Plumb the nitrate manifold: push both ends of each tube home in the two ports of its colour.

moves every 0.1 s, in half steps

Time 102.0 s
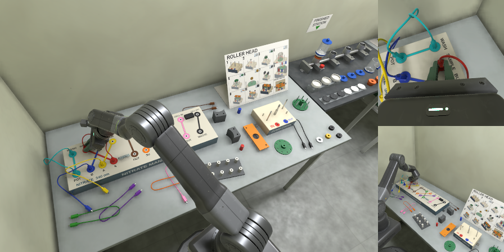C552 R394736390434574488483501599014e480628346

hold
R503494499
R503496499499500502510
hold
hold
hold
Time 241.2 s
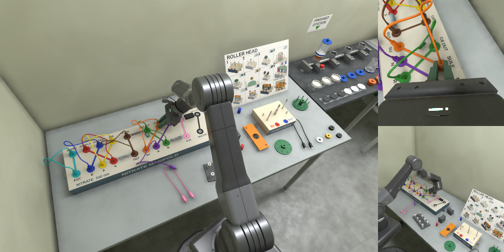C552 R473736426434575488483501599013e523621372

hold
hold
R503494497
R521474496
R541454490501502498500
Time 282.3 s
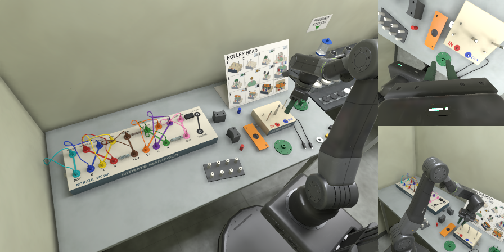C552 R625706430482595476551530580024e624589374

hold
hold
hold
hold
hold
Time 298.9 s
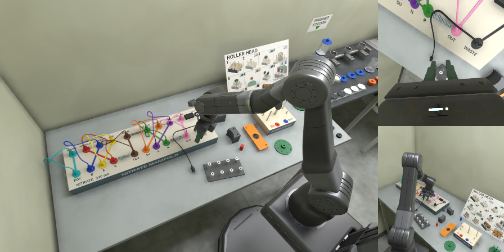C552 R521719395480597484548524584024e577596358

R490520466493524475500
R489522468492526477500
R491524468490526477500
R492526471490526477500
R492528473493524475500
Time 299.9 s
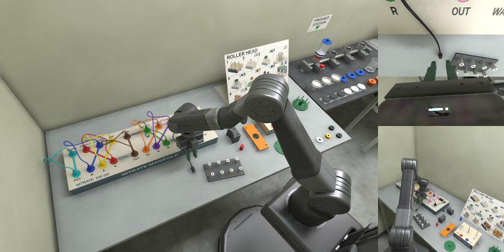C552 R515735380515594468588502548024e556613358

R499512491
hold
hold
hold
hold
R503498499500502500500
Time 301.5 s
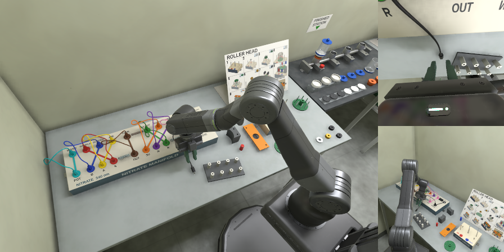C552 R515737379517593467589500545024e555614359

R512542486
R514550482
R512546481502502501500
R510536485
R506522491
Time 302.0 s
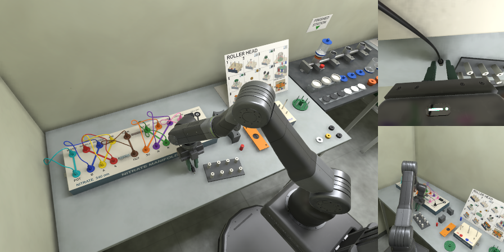C552 R517749374517593467590499544024e550619359

R503510497
hold
hold
R504498500500500500476
hold
hold
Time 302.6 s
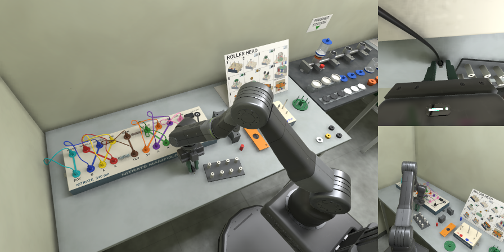C552 R517750374517593467590499544024e550620359

hold
hold
hold
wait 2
R497470507500496504500
R494438515503492508500
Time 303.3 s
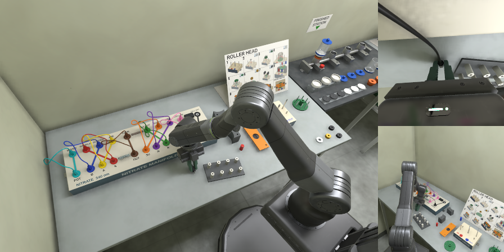C552 R517748375516593468589500545014e551618359

R495420517507486514500
R497416514509478521500
R498414514512474524500
R503418519512474524500
R510430534512474524500
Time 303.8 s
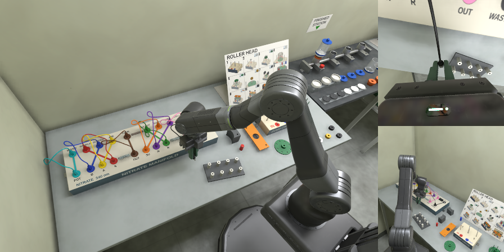C552 R516726379504598479577511563014e566602353

R518442552512474524500
R526456564512474524500
R530466570512474524500
R531476573514474525500
R530482575514474525500
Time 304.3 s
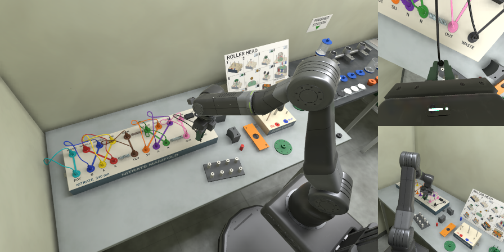C552 R522715397484598489556518581014e580594355

R532488576512474524500
R529488577512474524500
R524490579514474525500
R517492580514476525500
R509494579513476522500
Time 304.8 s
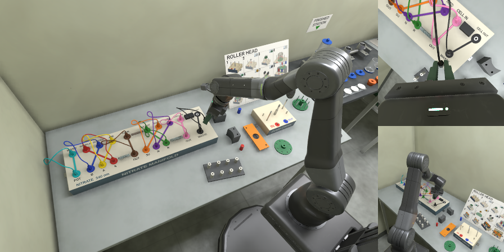C552 R529712418464593494530518594014e588594365

R500496580514474523500
R489502580514472525500
R480508576511474526500
R474522569512474524500
R475536563514474525500
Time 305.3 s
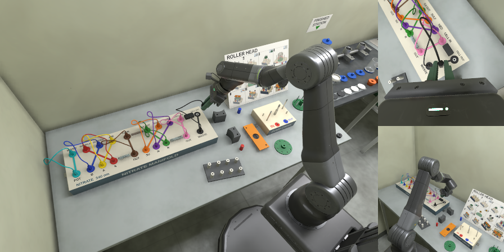C552 R526714440446584493502510599014e588602381

R478554549514474525500
R487566533510476523500
R493566519507484516500
R496554509505492509500
R498528499
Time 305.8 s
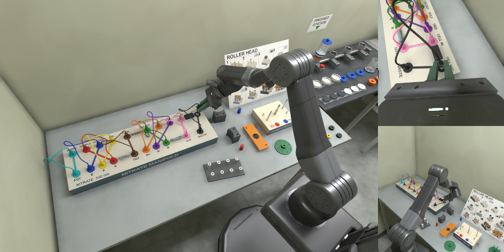C552 R522731449434574489484500599014e585617397

R501508498
hold
R501498498
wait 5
R499498497
hold
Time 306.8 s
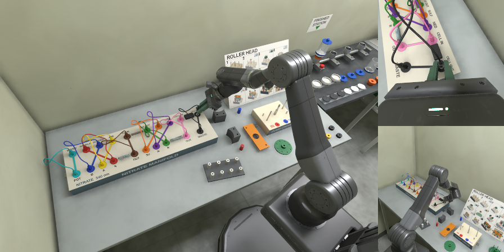C552 R522732449434574489484500599014e585618397

hold
hold
R501504498
R501510498
R501518498
R501522498
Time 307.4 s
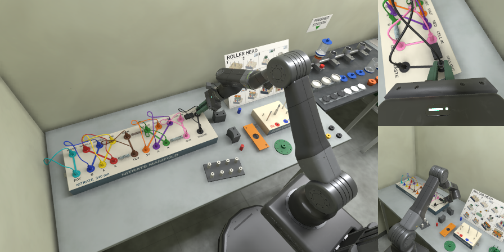C552 R522734449434574489484500599014e584619398

R500524500
R500534500
R498540499
R498544499
R498538499
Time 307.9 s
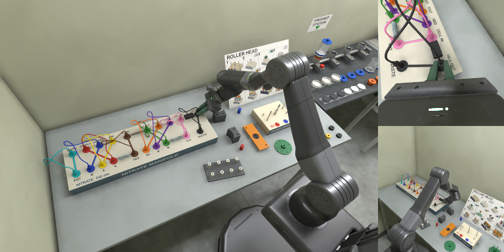C552 R522736449432572489483500599014e584621400

R498534499
R498516499
R499498497
R499494497
hold
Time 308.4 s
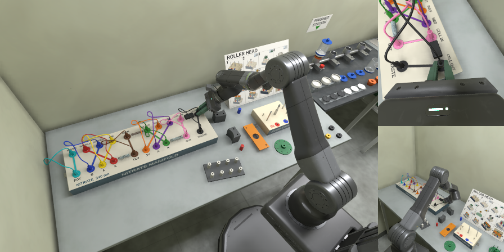C552 R522736449433574489484500599014e584620399

R500492500
hold
R500494500
R500496500
R500498500501500503510
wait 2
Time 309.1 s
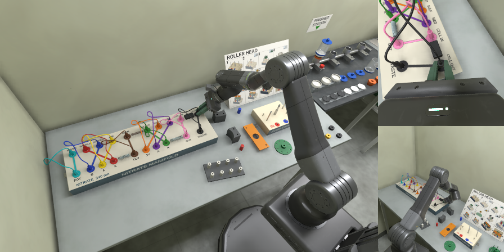C552 R522736449434574489483500599014e584620399

R501500498500500500500
R503496497
R518478499
R532456500
R539436490
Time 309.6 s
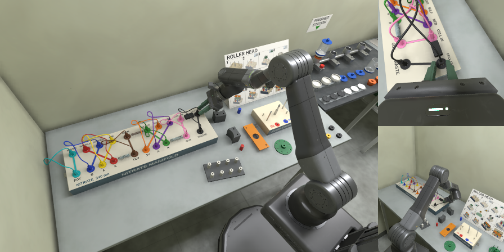C552 R524733449434574489483500599024e587617398

R537424478
R532418470
R527418466
R523420464
R519426463
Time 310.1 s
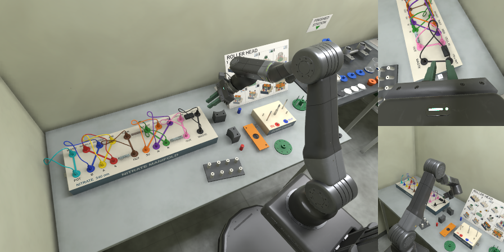C552 R533710441433574489484500599024e596601384

R515440469
R509458478
R505478487
hold
hold
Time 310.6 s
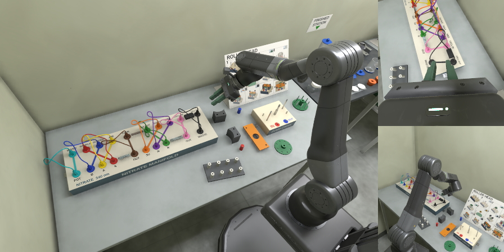C552 R535701436434574489483500599024e600595376

hold
hold
hold
hold
hold
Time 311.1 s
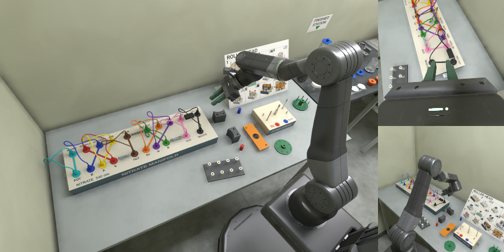C552 R535701436434574489483500599024e600595377

hold
hold
hold
hold
hold
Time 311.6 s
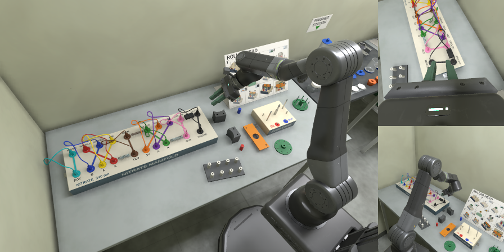C552 R535701436434574489483500599024e600595377

done
